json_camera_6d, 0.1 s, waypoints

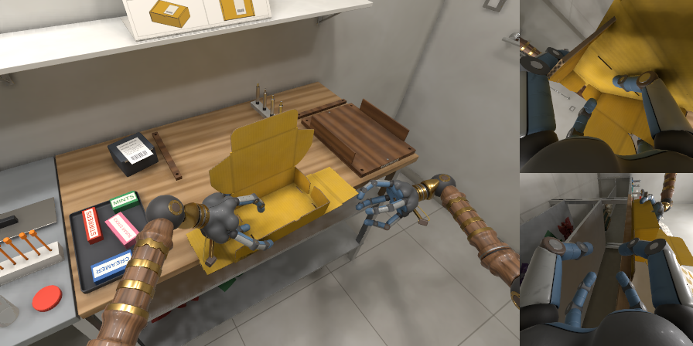R 362 123 1029, -96 28 -4, -28 -96 -4, 69, tips 0 -46 178, 43 0 177, 0 43 178, -44 0 177. L -26 136 868, 64 17 75, -57 76 31, 52, tips 0 30 179, 89 -1 179, 0 -42 179, -93 5 180. Base. Camera 1607, 3 -70 -72
{"right": {"position": [0.362, 0.123, 1.029], "rotation": [0.048, 0.031, -0.998, -0.281, -0.959, -0.043], "gripper": 0.069, "thumb": [0.000, -0.046, 0.178], "index": [0.043, 0.000, 0.177], "middle": [0.000, 0.043, 0.178], "ring": [-0.044, 0.000, 0.177]}, "left": {"position": [-0.026, 0.136, 0.868], "rotation": [0.520, 0.625, -0.582, -0.567, 0.762, 0.313], "gripper": 0.052, "thumb": [0.000, 0.030, 0.179], "index": [0.089, -0.001, 0.179], "middle": [0.000, -0.042, 0.179], "ring": [-0.093, 0.005, 0.180]}, "base": [0.000, 0.000, 0.000]}

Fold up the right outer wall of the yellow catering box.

{"right": {"position": [0.330, 0.136, 1.023], "rotation": [0.042, 0.034, -0.999, -0.286, -0.957, -0.045], "gripper": 0.076, "thumb": [0.000, -0.048, 0.179], "index": [0.048, 0.000, 0.178], "middle": [0.000, 0.048, 0.178], "ring": [-0.048, 0.000, 0.179]}, "left": {"position": [-0.025, 0.139, 0.871], "rotation": [0.525, 0.615, -0.589, -0.550, 0.773, 0.316], "gripper": 0.063, "thumb": [0.000, 0.040, 0.183], "index": [0.081, -0.001, 0.180], "middle": [0.000, -0.043, 0.179], "ring": [-0.085, 0.005, 0.181]}, "base": [0.000, 0.000, 0.000]}
